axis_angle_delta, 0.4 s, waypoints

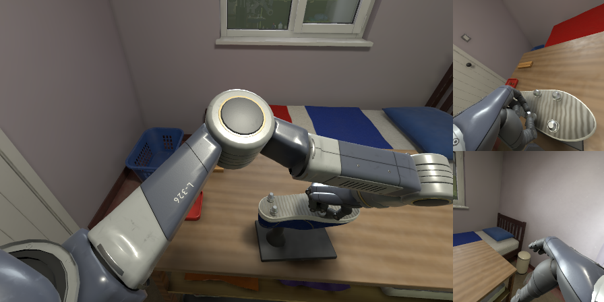R 302 -502 373, 61 8 -79, 60 -70 39, 96, tips 15 -12 123, 21 106 124, 4 106 125, -13 107 122, -28 104 102. L 494 -71 186, -1 0 -100, -41 -91 0, 5, tips 18 -32 107, 19 -59 108, 6 -45 63, -10 -43 56, -22 -42 51. Base. Head 22 39. Camera 112 29 637, 72 29 -63, 37 -93 0

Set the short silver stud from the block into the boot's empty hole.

right position: 0.0 0.0 0.0; rotation: -0.70 -0.71 0.04 0.1
left position: 0.0 0.0 -0.8; rotation: -0.14 -0.10 -0.99 2.5; gripper: 0.0; thumb: 0.0 -0.4 -0.3; index: 0.1 0.9 -0.5; middle: 0.0 0.0 0.0; ring: 0.0 0.0 0.0; little: 0.1 0.1 0.1
